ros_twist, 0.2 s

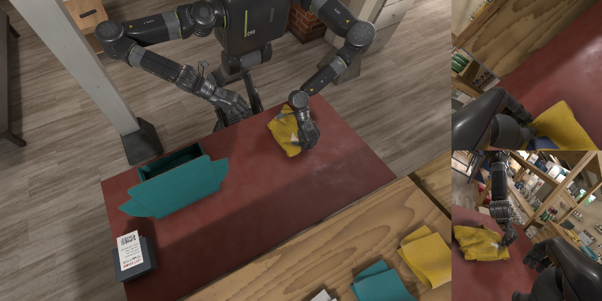R 332 -246 232, 20 24 -95, 61 73 31, 47, tips 16 16 124, 21 78 125, 4 78 126, -13 78 122, -28 80 109. L 504 3 28, 14 0 -99, -99 0 -14, 0, tips 15 -37 125, 21 -53 126, 4 -51 127, -12 -47 122, -27 -49 109. Base. Camera 826 -492 932, -45 17 -88, 44 90 -5

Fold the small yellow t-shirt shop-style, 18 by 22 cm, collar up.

right_twist: {linear: {x: 0.000, y: 0.000, z: 0.000}, angular: {x: 0.00, y: 0.00, z: 0.00}}
right_gripper: {position: 0.047}
right_thumb: {thumb_x: 0.000, thumb_y: 0.000, thumb_z: 0.000}
right_index: {index_x: 0.000, index_y: 0.000, index_z: 0.000}
right_middle: {middle_x: 0.000, middle_y: 0.000, middle_z: 0.000}
right_ring: {ring_x: 0.000, ring_y: 0.000, ring_z: 0.000}
right_little: {little_x: 0.000, little_y: 0.000, little_z: 0.000}
left_twist: {linear: {x: 0.012, y: 0.000, z: 0.000}, angular: {x: 0.00, y: 0.00, z: 0.00}}
left_gripper: {position: 0.008}
left_thumb: {thumb_x: -0.015, thumb_y: 0.230, thumb_z: 0.075}
left_index: {index_x: 0.009, index_y: -0.181, index_z: 0.045}
left_middle: {middle_x: -0.009, middle_y: -0.141, middle_z: 0.025}
left_ring: {ring_x: -0.001, ring_y: -0.101, ring_z: 0.005}
left_little: {little_x: -0.006, little_y: -0.117, little_z: 0.005}
cmd_vel: {linear: {x: 0.000, y: 0.000}, angular: {z: 0.00}}
